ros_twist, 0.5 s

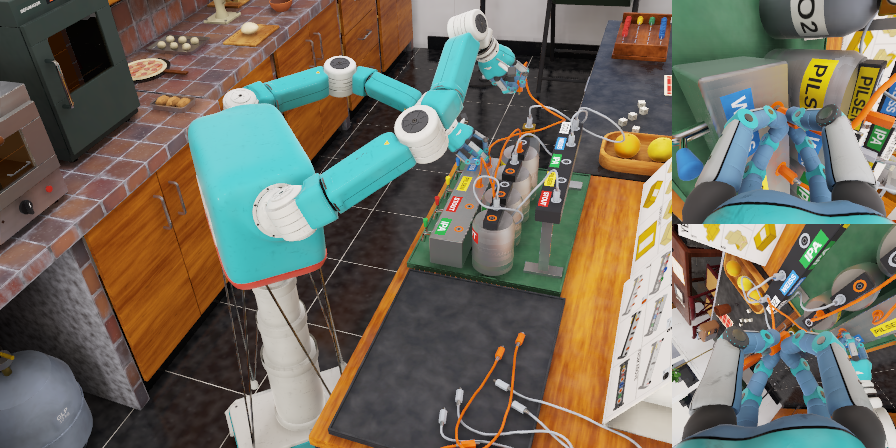R 653 -129 396, 60 0 -80, -56 72 -42, 5, tips 0 -14 121, 5 0 116, 0 4 116, -13 0 122. L 646 4 119, 57 -46 -68, 81 18 56, 1, tips 0 12 121, 5 0 118, 0 -3 117, -14 0 123. Base. Camera -156 -1440 1138, 19 78 -59, 94 -32 -11

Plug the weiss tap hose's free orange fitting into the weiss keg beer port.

right_twist: {linear: {x: -0.001, y: 0.000, z: 0.000}, angular: {x: 0.00, y: 0.00, z: 0.00}}
right_gripper: {position: 0.000}
right_thumb: {thumb_x: 0.000, thumb_y: 0.000, thumb_z: 0.000}
right_index: {index_x: 0.000, index_y: 0.000, index_z: 0.000}
right_middle: {middle_x: 0.000, middle_y: 0.000, middle_z: 0.000}
right_ring: {ring_x: -0.002, ring_y: 0.000, ring_z: 0.000}
left_twist: {linear: {x: -0.001, y: 0.001, z: -0.018}, angular: {x: 0.00, y: 0.00, z: 0.00}}
left_gripper: {position: 0.000}
left_thumb: {thumb_x: 0.000, thumb_y: 0.000, thumb_z: 0.000}
left_index: {index_x: 0.000, index_y: 0.000, index_z: 0.000}
left_middle: {middle_x: 0.000, middle_y: 0.000, middle_z: 0.000}
left_ring: {ring_x: 0.000, ring_y: 0.000, ring_z: 0.000}
cmd_vel: {linear: {x: 0.000, y: 0.000}, angular: {z: 0.000}}
